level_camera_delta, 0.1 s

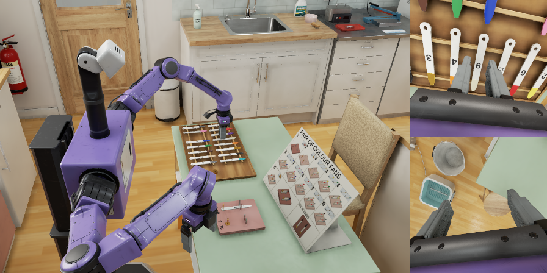R -8 858 740, 0 100 0, 66 0 75, 94. L 97 1062 1583, -1 100 0, -17 0 98, 28. Base. Camera 1910, 1 56 83, 100 -1 0

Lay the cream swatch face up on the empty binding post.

R500500499 L500501500500500500500 B500500500
